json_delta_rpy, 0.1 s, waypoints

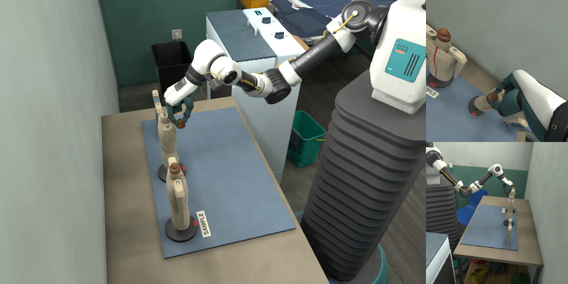R 545 -433 295, -1 -1 -100, 90 -44 0, 3, tips 15 34 124, 16 59 125, 7 44 63, -10 41 57, -22 41 51. Base. Camera 1062 234 979, -52 -52 -68, -71 70 0

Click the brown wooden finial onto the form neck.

{"arm": {"position": {"x": 7.8, "y": -57.3, "z": 37.7}, "rotation": {"roll": 0.7, "pitch": -0.2, "yaw": 2.2}, "grip": 0.00, "thumb": {"thumb_x": 6.0, "thumb_y": 32.1, "thumb_z": -15.1}, "index": {"index_x": 5.5, "index_y": -32.1, "index_z": -17.1}, "middle": {"middle_x": 0.0, "middle_y": 2.0, "middle_z": -0.8}, "ring": {"ring_x": -1.0, "ring_y": 0.9, "ring_z": -0.9}, "little": {"little_x": 0.3, "little_y": 0.0, "little_z": -0.1}}, "base": {"forward": -0.4, "left": -0.7, "turn_left": 0.0}}
